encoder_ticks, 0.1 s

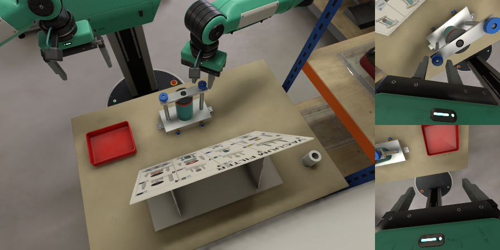R joints 96 38 -69 127 -71 106 -88, 404 -129 273, 0 0 -100, 0 -100 0, 110. L joints 89 44 -78 118 -85 100 -151, 492 170 185, 0 0 -100, -72 -70 0, 40. Torso joints 590. Base. Camera 888 -3 745, -44 13 -89, 34 94 -3
3143,2483,1260,3488,1242,3258,1047,110,3062,2551,1157,3393,1075,3186,325,40,590,0,0,2048

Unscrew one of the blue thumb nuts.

3144,2482,1260,3487,1243,3259,1047,110,3051,2552,1155,3397,1060,3180,229,40,589,0,0,2048
